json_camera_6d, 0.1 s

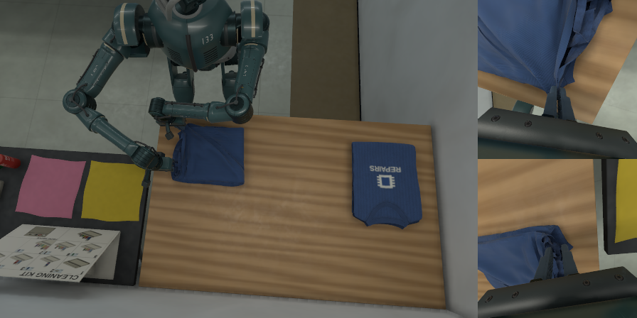R -291 41 1186, 19 23 95, -98 -2 20, 18. L -249 -138 1230, 20 22 95, -98 -3 21, 4. Base. Camera 2018, -1 -22 -98
{"right": {"position": [-0.291, 0.041, 1.186], "rotation": [-0.066, 0.973, -0.223, -0.980, -0.021, 0.197], "gripper": 0.018}, "left": {"position": [-0.249, -0.138, 1.230], "rotation": [-0.072, 0.974, -0.213, -0.977, -0.026, 0.213], "gripper": 0.004}, "base": [0.000, 0.000, 0.000]}

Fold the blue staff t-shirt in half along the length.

{"right": {"position": [-0.292, 0.041, 1.186], "rotation": [-0.066, 0.973, -0.223, -0.980, -0.021, 0.197], "gripper": 0.018}, "left": {"position": [-0.233, -0.134, 1.230], "rotation": [-0.063, 0.975, -0.214, -0.964, -0.004, 0.266], "gripper": 0.000}, "base": [0.000, 0.000, 0.000]}
